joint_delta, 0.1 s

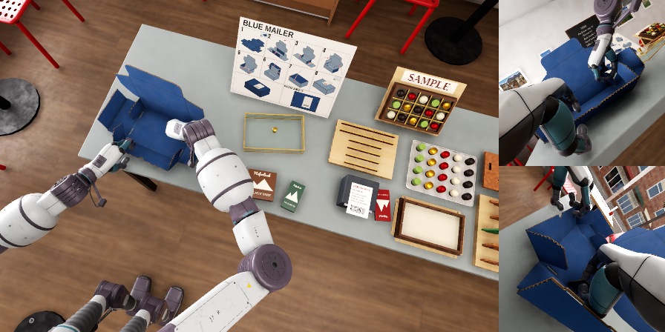R joints 69 38 -67 90 70 -49 -47, 756 -77 841, 34 -7 -94, 11 99 -4, 0, tips 25 47 132, 28 65 135, 9 56 78. L joints 16 32 -30 119 -12 -38 41, 622 106 835, 53 -14 -84, -81 22 -55, 18, tips 24 -32 133, 25 -85 135, 9 -54 92. Torso joints 519. Base. Camera 377 -411 1936, 29 6 -96, 29 -96 2

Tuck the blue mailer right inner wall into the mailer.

R500498499496500499498500t500512495i503485489m500500500 L511491498475500514498497t501496499i501504499m500500498 B500500500
